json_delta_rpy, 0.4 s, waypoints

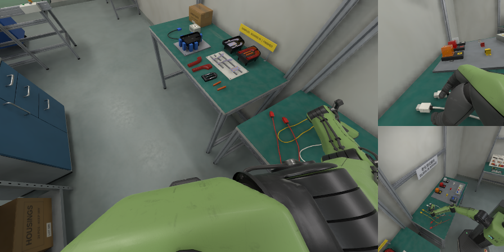R 253 -814 29, 16 -73 -66, -94 -31 13, 18, tips 15 24 124, 15 70 125, 7 43 74, -10 40 66. Base. Camera 115 -12 588, 48 -9 -87, -18 -98 0

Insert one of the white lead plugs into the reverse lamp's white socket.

{"arm": {"position": {"x": -1.7, "y": -43.7, "z": -15.2}, "rotation": {"roll": 3.1, "pitch": -1.7, "yaw": 6.9}, "thumb": {"thumb_x": 0.1, "thumb_y": 0.1, "thumb_z": 0.0}, "index": {"index_x": -0.1, "index_y": -0.2, "index_z": -0.1}, "middle": {"middle_x": -0.4, "middle_y": 0.2, "middle_z": -0.2}, "ring": {"ring_x": 0.0, "ring_y": 0.2, "ring_z": -0.5}}, "base": {"forward": -0.2, "left": 0.0, "turn_left": 0.0}}
